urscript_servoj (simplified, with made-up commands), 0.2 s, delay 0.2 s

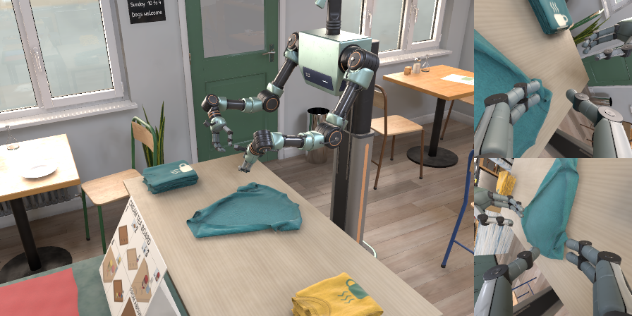R joints 26 4 77 51 -99 71, 559 -100 196, 1 73 -69, 47 -61 -64, 40, tips 0 -29 146, 12 28 147, -12 28 147. L joints 25 2 79 49 -98 69, 552 83 192, 2 -72 -69, -51 -60 61, 40, tips 0 29 146, 12 -28 147, -12 -28 147. Torso joints 821. Base. Camera 1286 1631 1035, -37 -82 -43, -90 43 -4
right: servoj([0.4576, 0.0758, 1.3418, 0.8943, -1.7263, 1.2310])
right: rq_move(174)
right: set_thumb([0.000, -0.029, 0.146])
right: set_index([0.012, 0.028, 0.147])
right: set_middle([-0.012, 0.028, 0.147])
left: servoj([0.4281, 0.0349, 1.3785, 0.8521, -1.7188, 1.1965])
left: rq_move(174)
left: set_thumb([0.000, 0.029, 0.146])
left: set_index([0.012, -0.028, 0.147])
left: set_middle([-0.012, -0.028, 0.147])
set_torso([0.821])
set_base([0.000, 0.000, 0.0000])

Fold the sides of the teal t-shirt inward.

right: servoj([0.4578, 0.0759, 1.3409, 0.8947, -1.7261, 1.2307])
right: rq_move(173)
left: servoj([0.3381, 0.0044, 1.4569, 0.8115, -1.6925, 1.0021])
left: rq_move(179)
left: set_thumb([0.000, 0.028, 0.146])
left: set_index([0.012, -0.027, 0.146])
left: set_middle([-0.012, -0.027, 0.147])
set_base([0.000, 0.000, -0.0001])
